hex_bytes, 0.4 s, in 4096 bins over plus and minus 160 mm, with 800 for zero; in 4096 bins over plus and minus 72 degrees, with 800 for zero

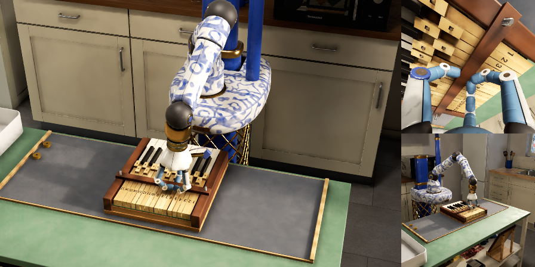R -70 1126 1412, -7 100 -2, -28 -4 -96, 16, tips 0 -23 133, 7 10 128, -6 10 129. Base. Camera 1197, 0 55 83, 100 -1 0

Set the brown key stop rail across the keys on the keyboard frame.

800800800800800800D9880072985C87787C85A788883861800800800
